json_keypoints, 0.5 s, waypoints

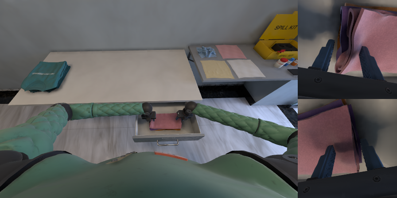R 501 -270 709, 0 16 -99, 0 -99 -16, 46. L 493 -16 708, 0 -15 -99, -4 -99 15, 46. Base. Head 0 56. Camera 132 -3 1581, 55 0 -83, 0 -100 0
{"right": {"points": [501.1, -288.3, 828.0, 501.4, -236.9, 714.6, 501.2, -302.3, 704.3]}, "left": {"points": [493.4, 2.4, 826.6, 491.4, -48.9, 713.1, 494.1, 16.6, 702.9]}, "base": [0.0, 0.0, 0.000], "head": [-0.001, 0.979]}

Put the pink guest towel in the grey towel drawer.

{"right": {"points": [490.5, -301.2, 933.7, 490.7, -249.7, 820.4, 490.5, -315.2, 810.0]}, "left": {"points": [483.2, 15.9, 932.9, 481.2, -35.4, 819.4, 484.0, 30.2, 809.2]}, "head": [0.000, 0.978]}
